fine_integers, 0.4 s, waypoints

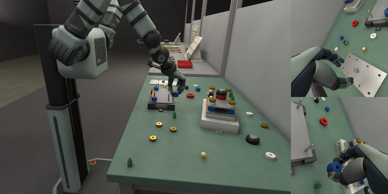R 502 -97 964, 0 0 -100, 82 57 0, 21, tips 13 21 104, 20 55 105, 5 55 105, -9 36 47. L 374 390 1015, 1 -1 -100, -94 34 -1, 38, tips 13 -14 105, 20 -64 106, 5 -65 105, -8 -34 55. Base. Camera 459 -885 1248, -11 92 -37, 99 12 1
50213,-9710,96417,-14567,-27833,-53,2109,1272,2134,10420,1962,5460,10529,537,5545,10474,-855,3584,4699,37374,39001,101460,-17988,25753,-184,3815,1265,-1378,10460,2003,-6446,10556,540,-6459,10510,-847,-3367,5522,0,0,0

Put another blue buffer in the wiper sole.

47444,-3234,96994,-14560,-27824,-34,556,1371,3535,10120,1862,4761,10330,530,4970,10288,-853,3604,4663,37365,39031,101452,-17987,25752,-203,3864,1272,-1386,10461,2000,-6452,10554,536,-6400,10507,-846,-3392,5478,-18,-16,-1
